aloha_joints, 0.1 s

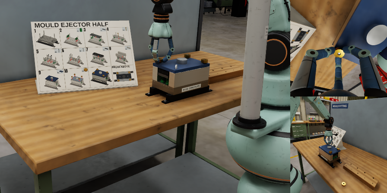R joints -11 19 108 -1 49 -167, 452 87 1047, 0 0 -100, -100 3 0, 21, tips 0 -18 145, 17 10 145, -15 8 144. Torso joints 318. Base. Camera -540 973 1380, 72 -60 -35, -63 -78 4
[-0.190, 0.331, 1.881, -0.013, 0.860, -2.916, 0.14, 0.000, -0.018, 0.145, 0.017, 0.010, 0.145, -0.015, 0.008, 0.144, 0.318, 0.000, 0.000, 0.000]

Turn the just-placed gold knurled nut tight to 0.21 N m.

[-0.189, 0.329, 1.881, -0.012, 0.861, -2.699, 0.04, 0.000, -0.002, 0.136, -0.008, -0.004, 0.129, 0.006, -0.003, 0.130, 0.318, 0.000, 0.000, 0.000]
